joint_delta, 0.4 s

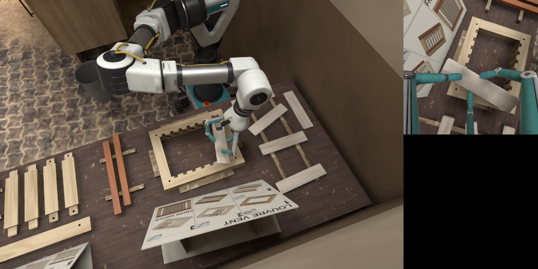R joints 125 38 -105 116 99 -101 -88, 579 -199 124, 2 -34 -94, -95 28 -12, 46, tips 0 -28 179, 27 14 180, -27 14 179. Torso joints 192. Base. Camera 891 -364 930, -43 14 -89, 40 91 -5

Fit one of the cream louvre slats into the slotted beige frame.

R491618447637406472392485t500500500i495499498m505499498 B500500500
